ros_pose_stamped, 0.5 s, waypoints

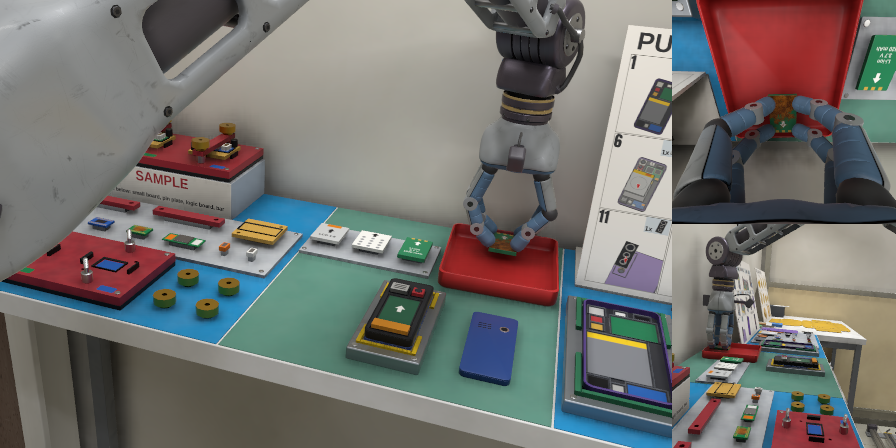R 974 -262 33, 0 0 -100, -4 100 0, 18, tips 18 -17 145, 18 17 145, -18 17 145, -18 -20 146. Camera 141 -288 391, 87 26 -41, 31 -95 6
pose: {position: {x: 0.9737, y: -0.2621, z: 0.0331}, orientation: {x: 0.020, y: -1.000, z: -0.001, w: 0.002}}
gripper: {position: 0.0180}
thumb: {thumb_x: 0.0185, thumb_y: -0.0168, thumb_z: 0.1452}
index: {index_x: 0.0184, index_y: 0.0172, index_z: 0.1452}
middle: {middle_x: -0.0184, middle_y: 0.0172, middle_z: 0.1454}
ring: {ring_x: -0.0184, ring_y: -0.0196, ring_z: 0.1459}

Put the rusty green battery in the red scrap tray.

pose: {position: {x: 0.9739, y: -0.2621, z: 0.0208}, orientation: {x: 0.020, y: -1.000, z: 0.000, w: 0.000}}
gripper: {position: 0.0036}
thumb: {thumb_x: 0.0185, thumb_y: -0.0053, thumb_z: 0.1402}
index: {index_x: 0.0184, index_y: -0.0022, index_z: 0.1367}
middle: {middle_x: -0.0184, middle_y: -0.0022, middle_z: 0.1369}
ring: {ring_x: -0.0184, ring_y: 0.0020, ring_z: 0.1369}
